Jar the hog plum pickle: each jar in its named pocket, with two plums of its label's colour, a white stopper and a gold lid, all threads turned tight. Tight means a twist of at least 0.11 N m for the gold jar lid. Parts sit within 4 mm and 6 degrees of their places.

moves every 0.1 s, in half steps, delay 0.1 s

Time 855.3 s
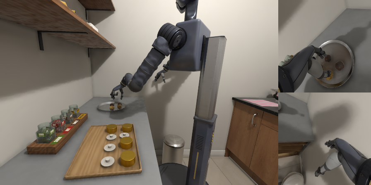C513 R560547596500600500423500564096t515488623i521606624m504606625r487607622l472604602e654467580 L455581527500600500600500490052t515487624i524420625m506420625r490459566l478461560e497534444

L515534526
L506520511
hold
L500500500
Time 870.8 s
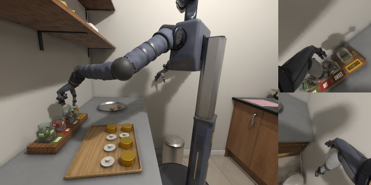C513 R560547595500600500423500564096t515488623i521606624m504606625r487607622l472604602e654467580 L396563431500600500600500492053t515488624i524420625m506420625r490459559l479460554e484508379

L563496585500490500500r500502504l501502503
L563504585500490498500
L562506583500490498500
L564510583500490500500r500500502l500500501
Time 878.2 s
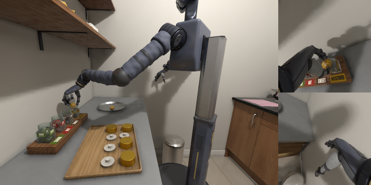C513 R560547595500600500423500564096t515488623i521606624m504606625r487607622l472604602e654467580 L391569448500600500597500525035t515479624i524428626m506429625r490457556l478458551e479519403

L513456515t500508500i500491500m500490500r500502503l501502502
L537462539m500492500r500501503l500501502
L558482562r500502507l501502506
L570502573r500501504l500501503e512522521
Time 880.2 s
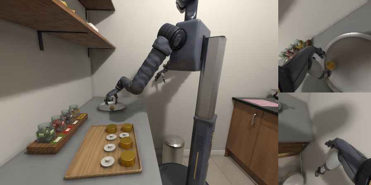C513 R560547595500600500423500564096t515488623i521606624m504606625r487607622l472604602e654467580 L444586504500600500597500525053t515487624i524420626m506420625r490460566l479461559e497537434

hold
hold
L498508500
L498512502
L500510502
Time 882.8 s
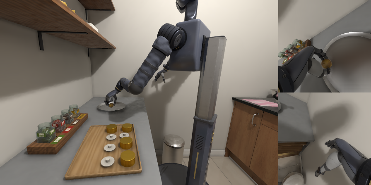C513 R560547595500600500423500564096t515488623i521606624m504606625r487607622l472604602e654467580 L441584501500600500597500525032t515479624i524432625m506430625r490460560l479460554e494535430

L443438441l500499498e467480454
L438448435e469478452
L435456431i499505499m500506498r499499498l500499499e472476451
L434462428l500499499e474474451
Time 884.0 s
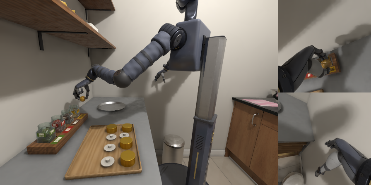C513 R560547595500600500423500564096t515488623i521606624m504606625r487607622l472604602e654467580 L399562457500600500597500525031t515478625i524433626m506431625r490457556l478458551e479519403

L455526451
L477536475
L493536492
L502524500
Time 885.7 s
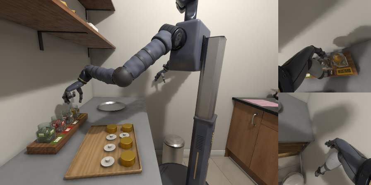C513 R560547595500600500423500564096t515488623i521606624m504606625r487607622l472604602e654467580 L402562436500600500593500537052t515487625i524420626m506420625r490459560l478460554e484517388

L569504419500472500500r500500503l500501502
L569508419500472498500r500500502l500500502
L567510418500470498500r500500502
L567512418500470500500r500500502
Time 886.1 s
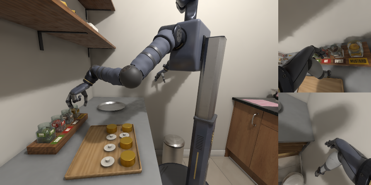C513 R560547595500600500423500564096t515488623i521606624m504606625r487607622l472604602e654467580 L415563420500600500584500554052t515487624i524420626m506419625r490459563l478461557e492516377

L569514419498470500500r500500502l501500502e555486446
L569514419498472498500
L567516418500472498500r500501501
L567518418500470500500
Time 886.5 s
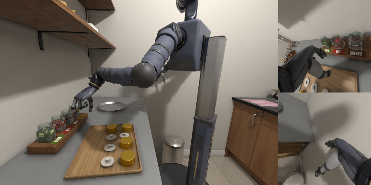C513 R560547595500600500423500564096t515488623i521606624m504606625r487607622l472604602e654467580 L431566401500600501569500572052t515487624i524420626m506419625r490459566l479461560e508513363

L566520420498470500500
L568520423498472498500e571498474
L566522420498472500500e573496477
L566524420500472500500e574498481
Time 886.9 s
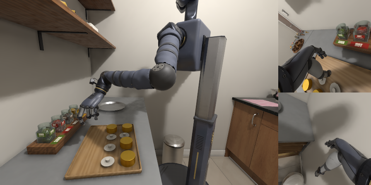C513 R560547595500600500423500564096t515488623i521606624m504606625r487607622l472604602e654467580 L444570386500600500554500584052t515487624i524420626m506419625r490460566l479461560e520514358

L566528422500472500500e574500487
L566530424498472500500e571500495
L563532426498472500500e566500498
L560536429500476498500e561500501
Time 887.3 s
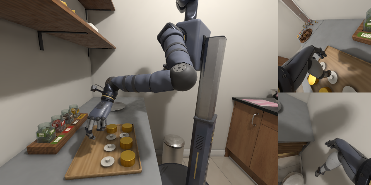C513 R560547595500600500423500564096t515488623i521606624m504606625r487607622l472604602e654467580 L460577367500600500533500594052t515487624i524420626m506419625r490460566l479461560e540513355

L552540438500484498500e553496499
L542540450e543492499
L528540465e528496502
L517536479e516502503
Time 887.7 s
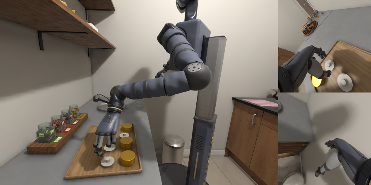C513 R561547595500600500423500564096t515488623i521606624m504606625r487607622l472604602e654467580 L469585356500600501526499596052t515487624i524420626m506419625r490460566l479461560e549512355

L508522492
hold
hold
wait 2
L500502500t500496500i500504500m500504500
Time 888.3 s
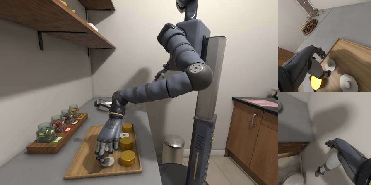C513 R560547595500600500423500564096t515488623i521606624m504606625r487607622l472604602e654467580 L470588354500600500526500596052t515487624i524420626m506419625r490460566l479461560e550513356

L500504500t500493500i500507500m500508500
L500506500t501495500i500503500m500503500l500500499
L500506500t500498500i500503500m500503500l500501500
L500506500t500496500i500505500m500505500
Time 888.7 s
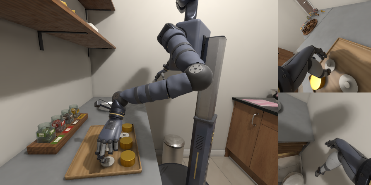C513 R560547595500600500423500564096t515488623i521606624m504606625r487607622l472604602e654467580 L470589354500600500526500596042t515482625i524424626m506424625r490460566l479461559e550513356

L500504500500500502500t500496500
Lt500495500
Li500502499l500499500
Lt500492499i500504499m500504499r500500498l500499498
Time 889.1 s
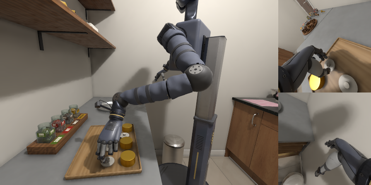C513 R560547595500600500423500564096t515488623i521606624m504606625r487607622l472604602e654467580 L470590354499600500527500596032t515477625i524430625m506430625r490460566l479461560e550514356

Lt500499500i500501500m500500499r500499500l500499500
L500504500t500497500i500503500m500504500r500500501
L500514500t500497500i500503500m500504500r500500501l500500501
L502522502500502498500t500496500i500504500m500504501
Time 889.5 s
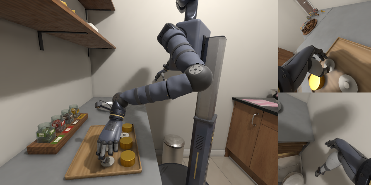C513 R560547595500600500423500564096t515488623i521606624m504606625r487607622l472604602e654467580 L470591354500600500526500596025t515473624i524433625m506434625r490460566l479460560e550514357

L500520502t500495500i500504500m500505500
L500514500t500496500i500504500m500504500
Lt500496500i500504500m500505500
Lt500496500i500504500m500505500
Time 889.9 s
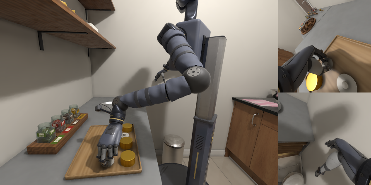C513 R560547595500600500423500564096t515488623i521606624m504606625r487607622l472604602e654467580 L470594355500600500527500596015t515468624i524438625m506439625r490460566l478461560e549515358

Lt500496500i500504500m500505500
Lt500495500i500504500m500501500
Lt499500500i500504500
Li500504500
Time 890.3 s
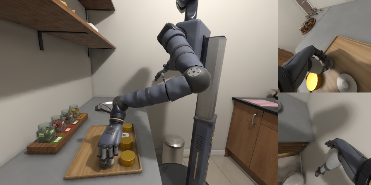C513 R561547595500600500423500564096t515488623i521606624m504606625r487607622l472604602e654467580 L470594355500600500527500596010t515466625i524442625m506441626r490460566l478461560e549515358

L498500500t500497499i500501500m500502499
L496482501t500491498i499502499m500504498r500500499l501500499
L489458504t501486496i499503498m500506497r500500497l501500497e494484489
L467442509500502500500i499504498e477482485
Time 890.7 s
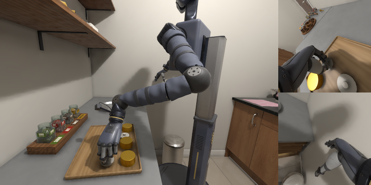C513 R560547595500600500423500564096t515488623i521606624m504606625r487607622l472604602e654467580 L469590355500600500527500596008t515465625i524443625m507441625r490460565l479461559e549514356

L445436519500506500500r500500497e456486486
L425440525500508500500t501489497m499507498r500500497l500500498e439492491
L416448527500510500500i499505499l500500498e428494494
L412454528500510500500r500500497l501499498e420496501
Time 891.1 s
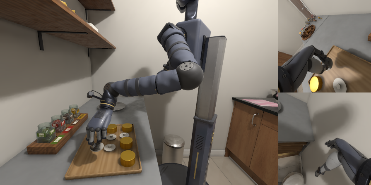C513 R561547595500600500423500564096t515488623i521606624m504606625r487607622l472604602e654467580 L455577360500600500533500595007t516465625i524443625m506441626r490460561l479460556e537512354

L412458530500510500500i499505498m500507497r500500497l501499498e417494505
L409462531500510500500
L409464531500510500500r500499497l500500498
L407466533500510502500
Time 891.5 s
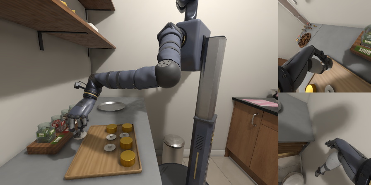C513 R561547595500600500423500564096t515488623i521606624m504606625r487607622l472604602e654467580 L435569367500600500539500592007t516465625i524444625m506441626r491460558l479460553e519511356

L405472533500510502500i499504499l500500498e413482522
L405476533500510500500
L405478533500510500500t500488496r499499499l500499499
L405480531500510500500t500486495i499505498
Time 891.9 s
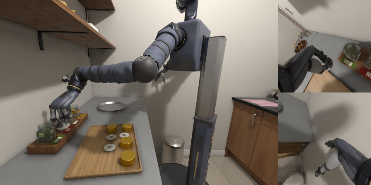C513 R560547595500600500423500564096t515488623i521606624m504606625r487607622l472604602e654467580 L415564374501600500546500589007t516465625i524443625m506441626r490459557l479459551e500507363

L408484529500510502500t500485495i499506498m499508496r499498499
L418494529502508502500
L431504526
L453516518
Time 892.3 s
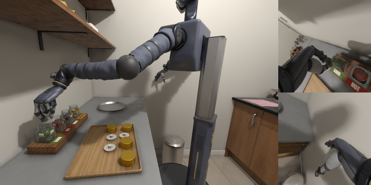C513 R560547595500600500423500564096t515488623i521606624m504606625r487607622l472604602e654467580 L397562379501600500551500586006t515464624i524444625m506441626r490457556l478459551e486507375

L473524511
L489520506
hold
hold
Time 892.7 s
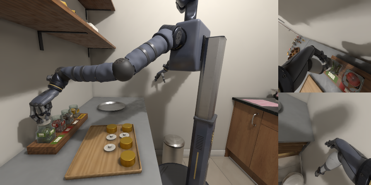C513 R560547595500600500423500564096t515488623i521606624m504606625r487607622l472604602e654467580 L393566381500600500551500586006t515464624i524444625m506441626r490457556l478459551e484509379

hold
L502508500
L502516502
L502518502
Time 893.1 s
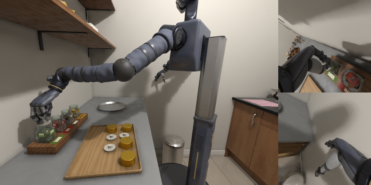C513 R560547595500600500423500564096t515488623i521606624m504606625r487607622l472604602e654467580 L393567381500600500551500586006t515464624i524444625m506441626r490457556l478459551e484510380

L500510500
L500506500
hold
hold
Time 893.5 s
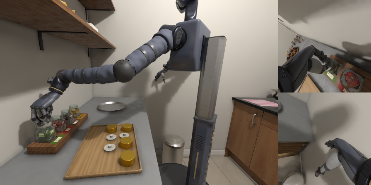C513 R560547595500600500423500564096t515488623i521606624m504606625r487607622l472604602e654467580 L393569381500600500551500586006t515464624i524444625m506441625r490457556l478459551e484511380

Lt500489496i499504498m500506497
Lt500496499i500501499m500502499
Lt500501500i500499500m500499500
Lt500502500i500498500m500498500
L500498500t500503500i500497500m500497500
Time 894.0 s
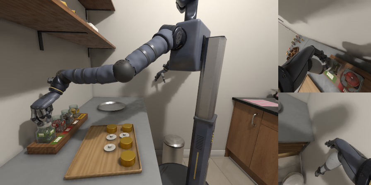C513 R560547595500600500423500564096t515488623i521606624m504606625r487607622l472604602e654467580 L393569381500600500551500586009t515465625i524443625m506440626r490457556l478459551e484511380

L502494500t500504500i500496500m500496500
L508472500t500509500i500490501m500491500r500500503l500501502
L519452498t500507500m500494500r500501504l500502505
L553456493r500502507l500501504
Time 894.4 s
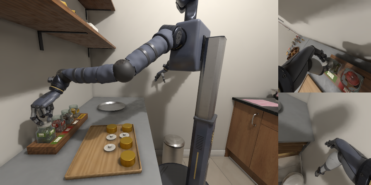C513 R560547595500600500423500564096t515488623i521606624m504606625r487607622l472604602e654467580 L394565381500600500551500586022t515472625i524436625m506433626r490458557l478459552e485509377

L586478492r500501504e555474426
L602498493r500499503l501500502e569482429
L604512494m501500500r500500502
L604524492500500498500r500500502l500500502
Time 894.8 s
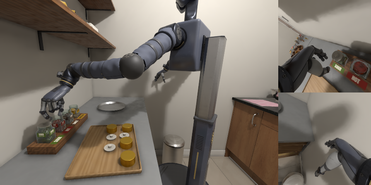C513 R560547595500600500423500564096t515488623i521606624m504606625r487607622l472604602e654467580 L409561380499600500551500586028t515475625i524432626m506432626r490459562l478460556e495505365

L602530491l500500502
L602534493r500500502
L600536491e583512475
L598540491r500501501l501500501e582506479
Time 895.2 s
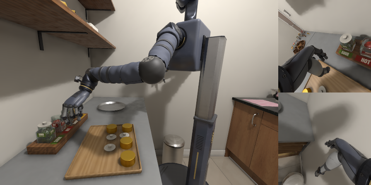C513 R560547595500600500423500564096t515488623i521606624m504606625r487607622l472604602e654467580 L434568378500600500551500586028t515475625i524432626m507432626r490459565l478460558e518509356

L596542492r500501501e581506485
L593546496e578506488
L589550495l500501501e573504493
L577550494
